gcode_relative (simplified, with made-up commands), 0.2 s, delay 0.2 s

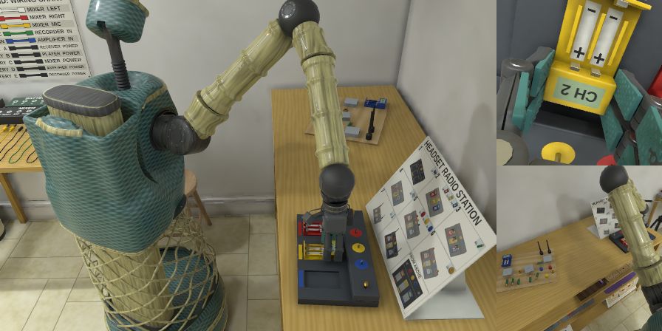R -69 -784 46, 1 -1 -100, 92 40 0, 55. Base. Camera -880 -1000 901, 71 41 -57, 47 -88 -5

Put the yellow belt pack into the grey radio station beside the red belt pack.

G91 G1 X0.0 Y0.0 Z0.0 A0.0 B0.0 C0.0 S67.6
